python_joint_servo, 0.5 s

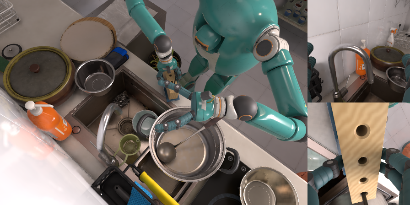R joints 95 39 -76 110 92 -71 -68, 359 43 293, -12 25 -96, -92 35 20, 38, tips 0 -27 145, 12 28 146, -12 29 146. L joints 47 78 -1 112 -96 35 -84, 577 260 651, 82 -57 -7, -57 -82 -3, 126, tips 0 75 145, 12 -74 147, -12 -74 147. Torso joints 458. Base. Camera 752 462 1228, -25 -34 -91, -85 52 4
right.servo_j([1.664, 0.674, -1.332, 1.923, 1.612, -1.247, -1.185])
right.gripper.move(0.038)
right.move_thumb(0.000, -0.027, 0.145)
right.move_index(0.012, 0.028, 0.146)
right.move_middle(-0.012, 0.029, 0.146)
left.servo_j([0.813, 1.369, -0.014, 1.959, -1.672, 0.607, -1.463])
left.gripper.move(0.126)
left.move_thumb(0.000, 0.075, 0.145)
left.move_index(0.012, -0.074, 0.147)
left.move_middle(-0.012, -0.074, 0.147)
torso.move(0.458)
base.move(0.000, 0.000, 0.000)

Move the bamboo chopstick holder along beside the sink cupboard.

right.servo_j([1.688, 0.592, -1.329, 1.804, 1.708, -1.318, -1.605])
right.gripper.move(0.023)
right.move_thumb(0.000, 0.003, 0.132)
right.move_index(0.012, 0.002, 0.138)
right.move_middle(-0.012, 0.003, 0.138)
left.servo_j([0.812, 1.369, -0.014, 1.959, -1.672, 0.606, -1.464])
